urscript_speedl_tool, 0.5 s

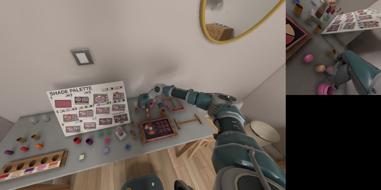R 1 605 459, -4 98 21, -99 0 -15, 21, tips 15 22 125, 15 72 126, 7 43 74, -10 40 66, -21 39 60. Base. Camera 628, 0 72 69, 100 0 0

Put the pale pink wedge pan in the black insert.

speedl(in_tool([0.004, -0.001, 0.019, 0.00, 0.00, 0.00]), a=5)
rq_move(198)
set_thumb([0.000, 0.000, 0.000])
set_index([0.000, 0.000, 0.000])
set_middle([0.000, 0.000, 0.000])
set_ring([0.000, 0.000, 0.000])
set_little([0.000, 0.000, 0.000])
set_base([0.000, 0.000, 0.000])
